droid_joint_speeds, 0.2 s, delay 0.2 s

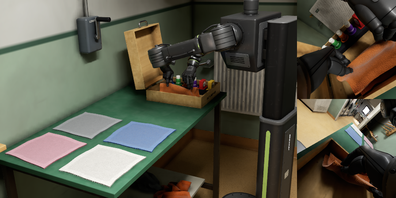R joints 70 42 -97 106 102 -43 -51, 404 -39 901, -2 8 -100, -19 98 9, 1, tips 12 29 105, 21 42 105, 7 43 107, -9 36 47, -18 35 43. L joints 71 17 -87 73 84 -60 -25, 537 -15 902, -4 21 -98, -18 96 21, 2, tips 14 -28 106, 21 -42 105, 5 -43 106, -8 -36 47, -18 -35 43. Torso joints 779. Base. Camera -709 1580 1532, 62 -71 -33, -76 -65 -4

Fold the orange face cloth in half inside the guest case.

[-0.08, 0.06, 0.01, -0.07, 0.02, -0.01, -0.17, 1.00, 0.000, 0.000, 0.000, 0.000, 0.000, 0.000, 0.000, 0.000, 0.000, 0.000, 0.000, 0.000, 0.000, 0.000, 0.000, -0.05, -0.22, -0.02, -0.29, -0.03, 0.01, -0.06, 1.00, 0.000, 0.000, 0.000, 0.000, 0.000, 0.000, 0.000, 0.000, 0.000, 0.000, 0.000, 0.000, 0.000, 0.000, 0.000, 0.000, 0.000, 0.000, 0.00]
